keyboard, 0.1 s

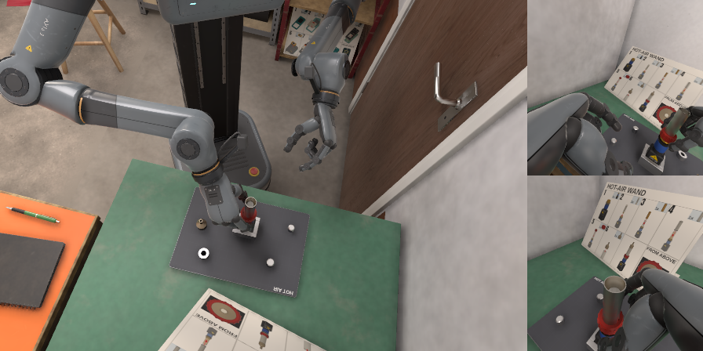R 32 738 251, 47 87 10, 6 8 -99, 27, tips 16 16 123, 26 76 125, 6 43 71, -13 40 64. L 151 697 381, -63 61 -47, -59 0 80, 28, tips 17 -16 123, 26 -76 125, 6 -44 74, -13 -40 66. Camera 864, 9 90 43, 100 -10 0

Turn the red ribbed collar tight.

R> f1 q8 L> x1
